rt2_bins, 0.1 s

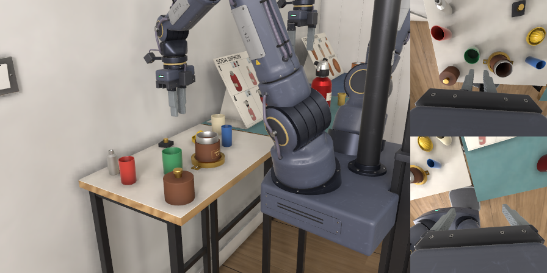R 306 -246 1134, 0 0 -100, 0 -100 0, 110. L 425 210 1005, -1 0 -100, 11 -99 0, 21. Base. Camera -310 866 1277, 65 -68 -34, -73 -68 -4

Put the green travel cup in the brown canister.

0 127 127 128 128 128 128 0 130 133 112 128 127 129 209 128 128 128
